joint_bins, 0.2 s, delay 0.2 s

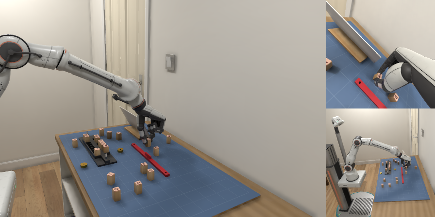R joints -4 24 91 12 35 -41, 744 111 50, 0 0 -100, 93 37 0, 4, tips 21 48 176, 23 84 178, 9 62 97, -14 57 87, -30 57 78. Torso joints 359. Base. Camera 344 -891 489, 41 87 -26, 91 -42 3

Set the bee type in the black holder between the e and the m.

121 118 134 91 125 187 0 128 128 128 128 128 128 128 128 125 127 128 126 128 129 126 128 128 128 128
